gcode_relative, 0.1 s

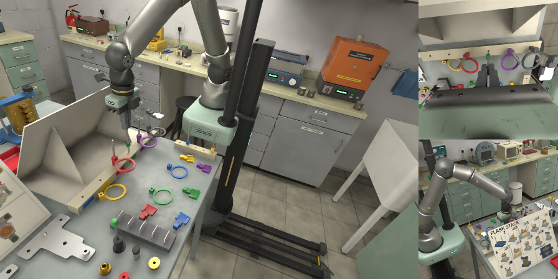R 221 465 161, 0 0 -100, 0 -100 0, 4. Base. Camera -189 986 591, 18 -79 -58, -94 -32 14

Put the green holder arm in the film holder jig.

G91 G1 X0.5 Y0.0 Z0.1 A0.0 B0.0 C0.0 S0.1
